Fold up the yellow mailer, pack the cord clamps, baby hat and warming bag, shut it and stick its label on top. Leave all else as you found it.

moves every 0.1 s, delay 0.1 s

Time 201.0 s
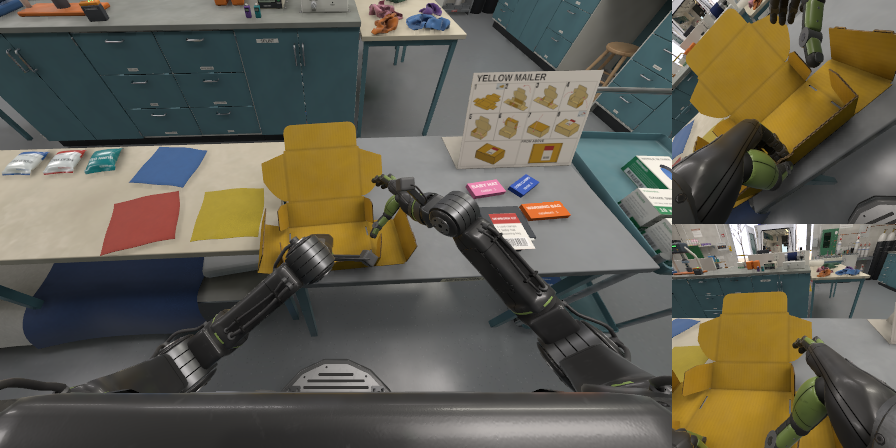C554 R523622351439579510513497599096t515464606i521630607m504630608r487631605l470624585e596609266 L492643322500599488500488401000t516457622i519444624m504445624r488447621l473446609e434622265 E500554

L499502500494501500500e495494514
L499506499
L499505499499500500500e496498503
hold
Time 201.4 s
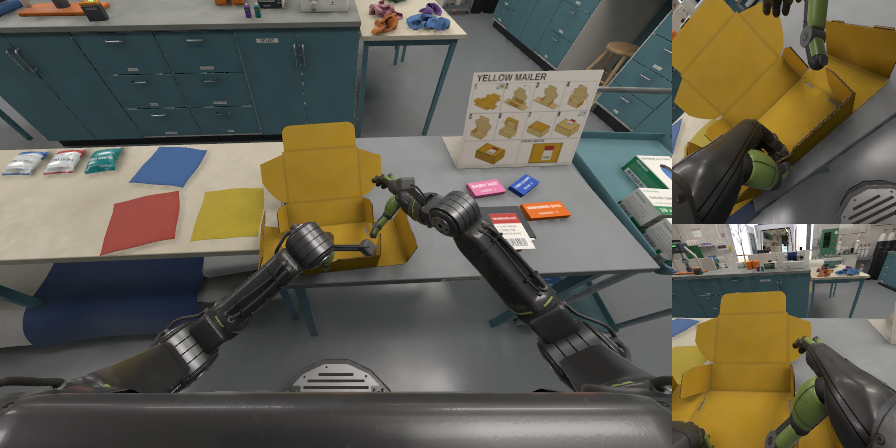C554 R523622351439579510513497599096t515464606i521630607m504630608r487631605l470624585e596609266 L492644323500598482498482402000t516457622i518444624m504445624r488447620l473446609e432620269 E500554

hold
hold
R496503507497493500500t500504505i500495505m500495505r500495504l501496505
R494507513494486499500t500508508i500489509m500489509r500489509l502495506 Lt504467480i501522489m501509495r499500500
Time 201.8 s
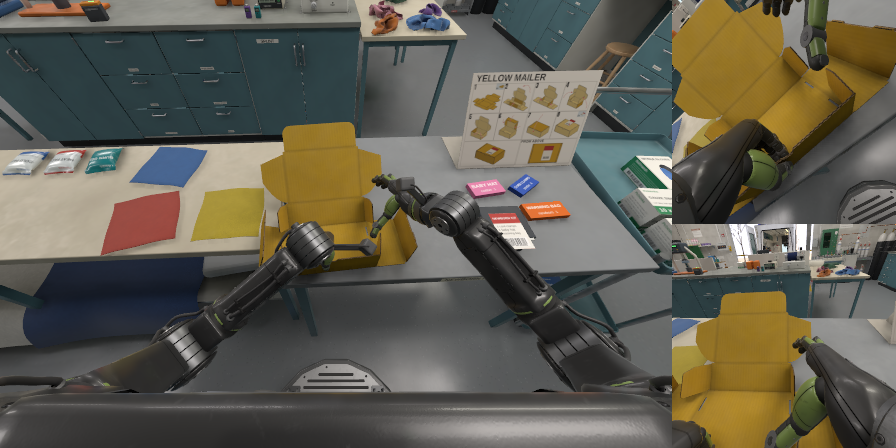C554 R523622351439579509512498599096t515464606i521630607m504630608r487631605l470624585e596608269 L492644323500598482499482402000t516457622i518444624m504445624r488447620l473446609e432620269 E500554

R494509516493484499500t500511509i500488509m500489509r500489509l502495505
R495511513492486500500t500509506i500493505m500495504r500495504l501495505
R497515505491492500500t500501500i500497502m500497502r500497502 Li499521490
R499518496492497499500t500498499 Lr501503499
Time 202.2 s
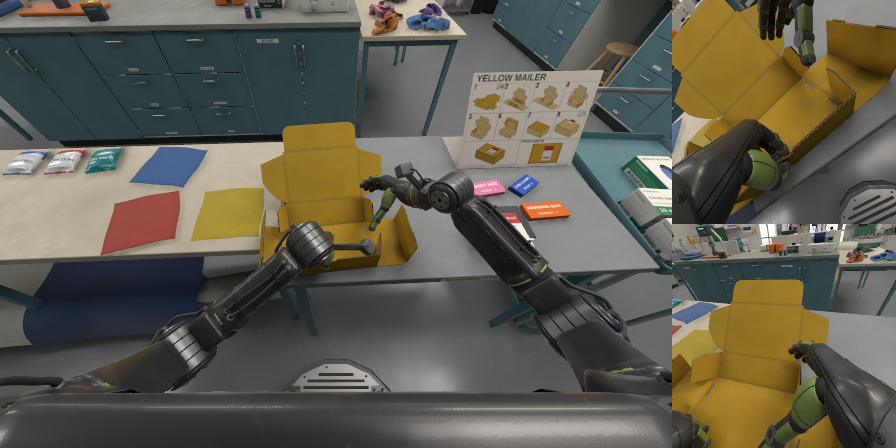C554 R520627356439578486490510599096t515475616i521618616m504619617r487620613l472617592e594603278 L492644323500598482499482402000t516457622i521444624m504446624r487447620l473446609e432620269 E500554

R501515484t500499499l500499501
R503509474501500500500r501500500
R504509468503500500500t500502501r498498501 L500504497
R504507469505500501500i500498501m499499501
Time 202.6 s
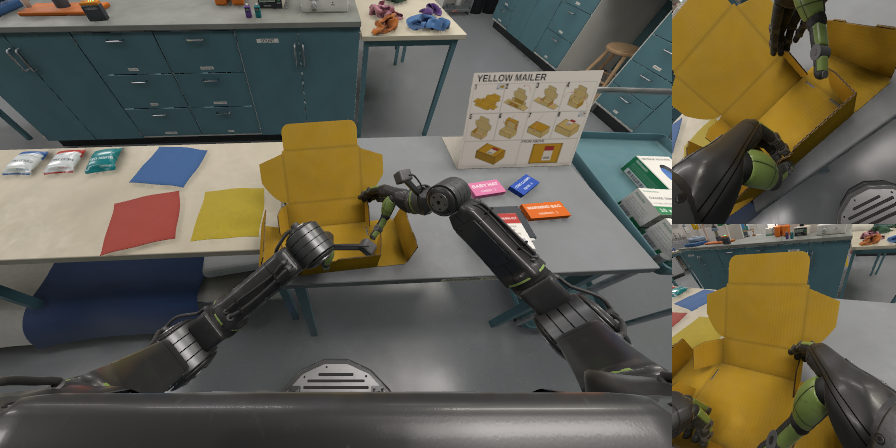C554 R521633349440578483489512599096t515474615i521618617m506619618r488621613l472616594e598605271 L492644323500598482499482402000t517457622i522444624m504446624r488448620l473446609e432620269 E500554

R503509472506500501500t500507503i500495502m498497501r500498501
R501510477506500501500t500513505i499492503m498495502
R500511485511500502500t500499500i500502499m498500500
R500511492515501502500t500496499i500503499m498500501r501496503l500498501
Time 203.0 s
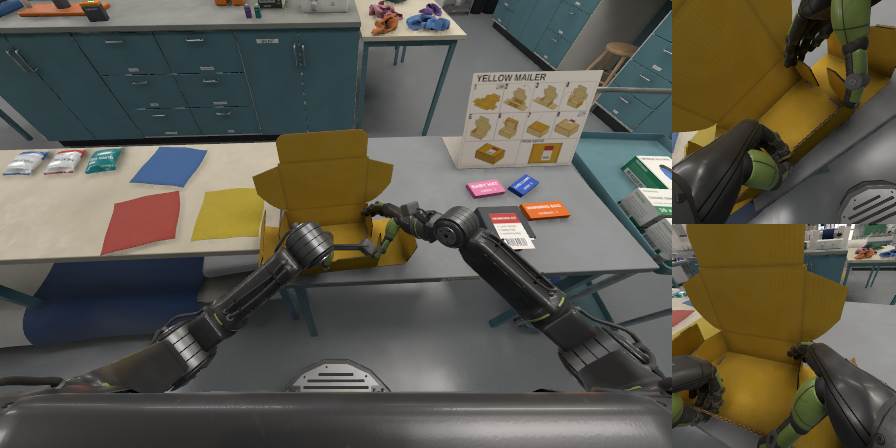C554 R522636339439579491489502599096t515483619i521611619m505616619r486620613l472616594e602608259 L492644323500598482499482402000t517457622i522444624m504446624r488448620l473446609e432620269 E500554

R500509496513501502500t500497499m499500500r501496502
R500506499508500501500t500508503i500497502m499497501r501494503l500497503
R500504501504500501500t501518506i500491504m499493502r501495503
R500503501t501519506i500490504m498493502r501494504l500496503
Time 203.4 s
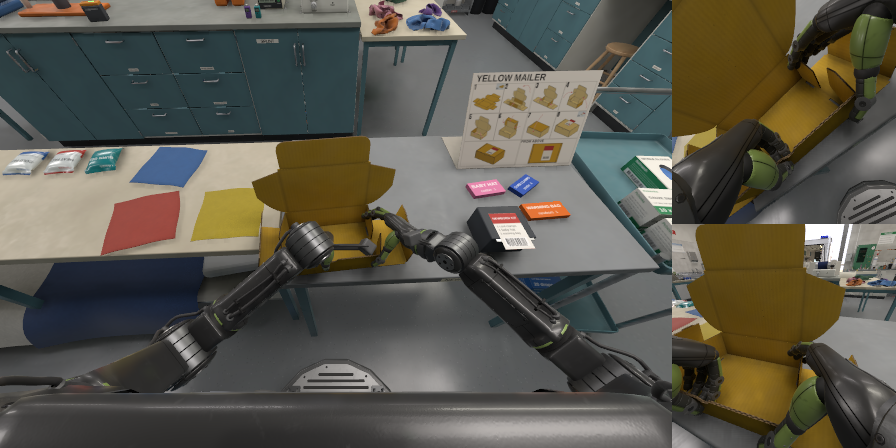C554 R523640339438578505489485598096t515483619i521614619m506616619r486618615l472613596e602609254 L492644323500598482499482402000t517457622i522444625m504445624r488448620l473446609e432620269 E500554

R500503502499500500500t500509503i500496501m498496501r501494504l500496503
R499503502t499502501i500501500m498498501r501494503l500497502
R499503502498500500500t499503501i500502500
Rt498506501i500499501m498498502r501495502l500498501
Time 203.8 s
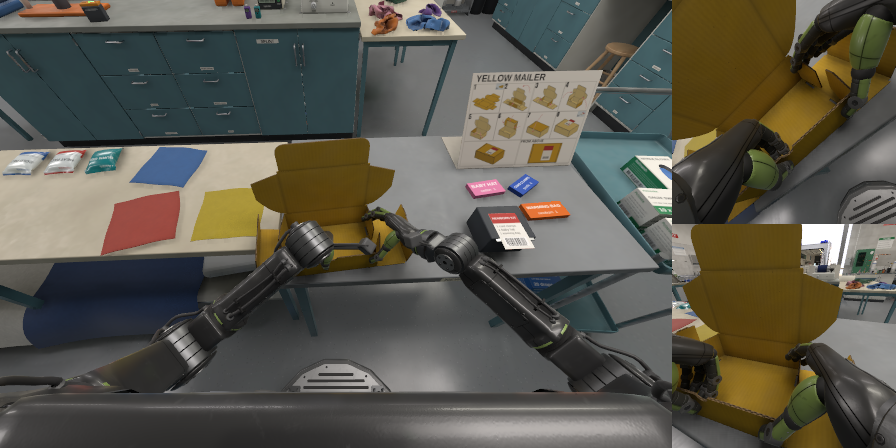C553 R523640340437578505489484598096t517489622i521608621m507612620r486614618l472608599e602609254 L492644324500598482499482402000t517456622i522444625m504445624r488448620l473446609e432620270 E500554

Rt499510502i500496502m497497502r501494503l500498502 Lt502468481m500509496r500503499
Rt499512502i500495502m497496502r501493503l500497502
R499502501t499513503i500495502m497495502
Rr502494502l500498501
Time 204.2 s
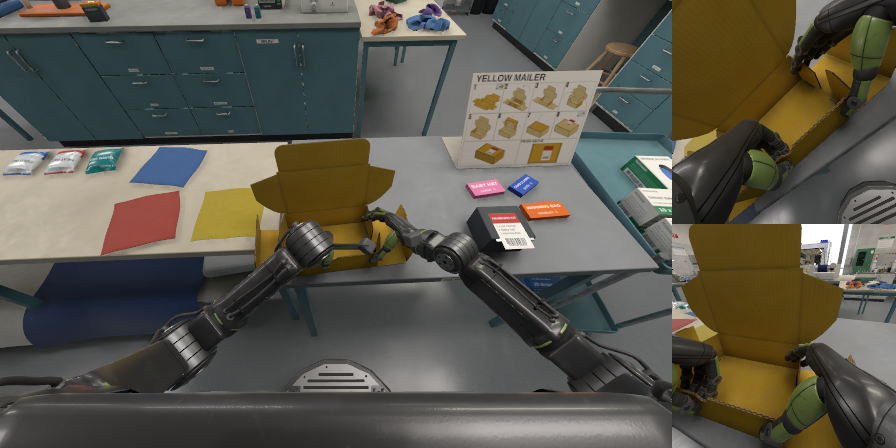C553 R523640340437578505489485598096t516490622i521604623m507610622r486612620l472605601e602609254 L492644324500598482499482402000t517456622i522444625m503445624r488448621l473446609e432620270 E500554

Rt499511503i500497502m497494503r502491502l500497502
Rt499508503i500499501
Rt499505502i500501500m497497502
Rt499502501i500503499
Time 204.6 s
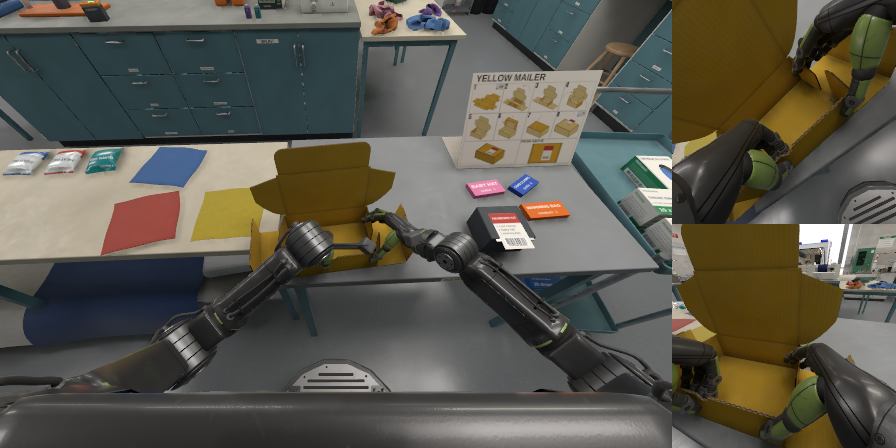C553 R523640340437578505489485598096t516490623i521601625m508607624r486607620l472602603e602609254 L492644324500598482499482402000t517456622i522444625m503445624r488448621l473446609e432620270 E500554

Rm496499501 L499499500500500500500
hold
Lt501468481r501504498
Rt500504501
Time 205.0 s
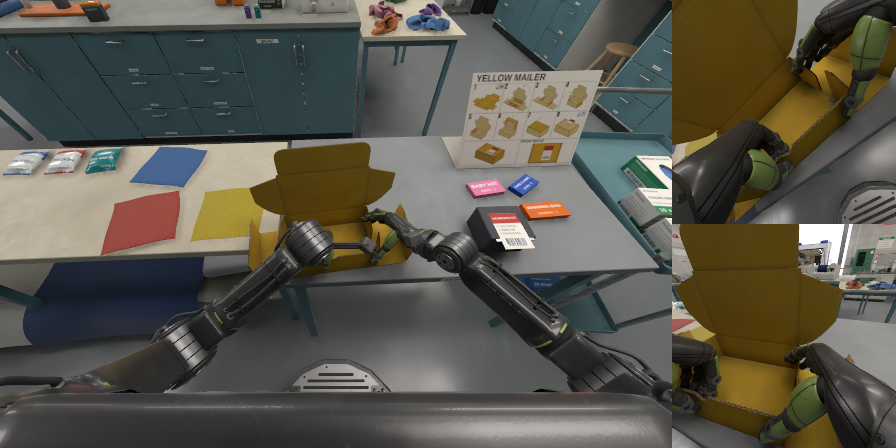C554 R523640340437578505489485598096t515488623i521604624m508608625r486607621l472602604e602609254 L492643324500598482499482402000t517456622i522444625m503446624r488448621l473446609e432620270 E500554

hold
Rt500502501i500501500 Lt500483492i499511495m501504498r500502499
Rt500501500m496499500 Lt501500500i500501500m500501500r499500500
Rt500501500i500502499 Lt500502500i500498500m500498500r500498500l500498500
Rt500501500 Lt500504500i500496500m499496500r500496500l500495500
Lt499512501i500490500m500490500r500488500l500489500
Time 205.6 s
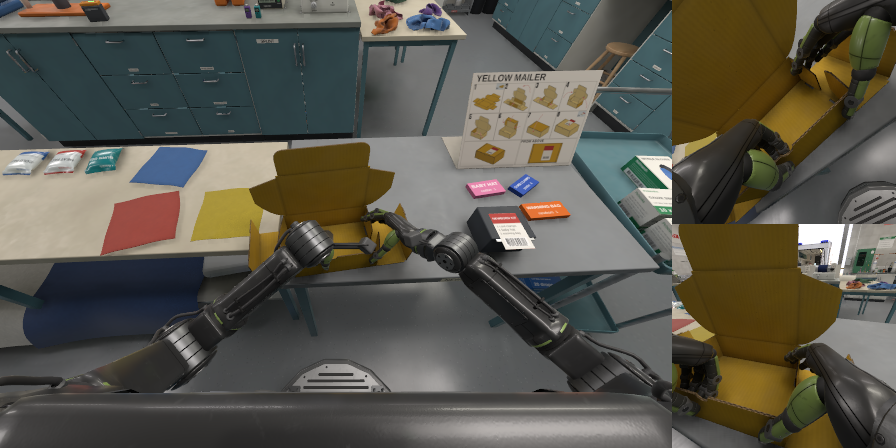C554 R523640340437578505489485598096t516488623i521605624m508608624r486606621l472602604e602609254 L492643324500598482499482402001t517459623i522441625m503444625r488447620l473444609e432620270 E500554

Lt498526501i500479500m500478500r500476501l499481501
Rt499500500 Lt498534501i499469500m501474501r500471502l499470500
Rm496500500 Lt499537501i499465500m501471502r500465501l499470497
Ri500501500 Lt500528499i499475498m501472500r500471500l499475493
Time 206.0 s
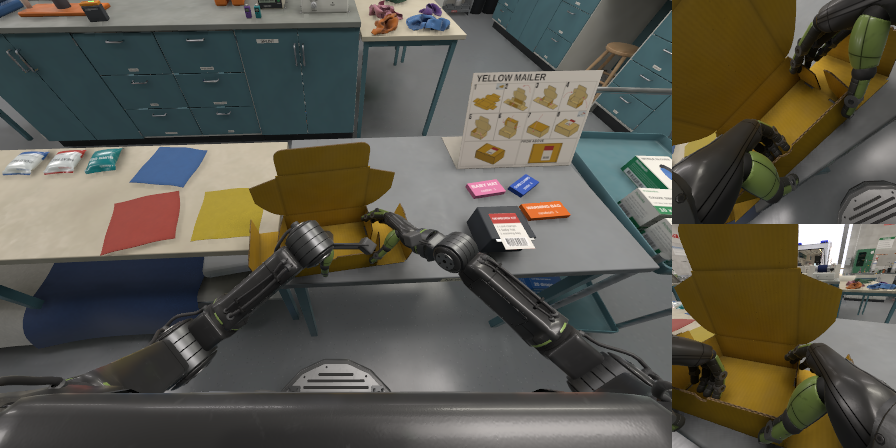C554 R523640340437578505489484598096t515487622i521606623m508608624r486606621l472602604e602609254 L492644324500598482499482402058t515489625i521413626m503419625r487418623l472416610e432620269 E500554

Lt500516498i500488498m500480499r500481499l500486493
Ll500492496
Lt500503499
hold
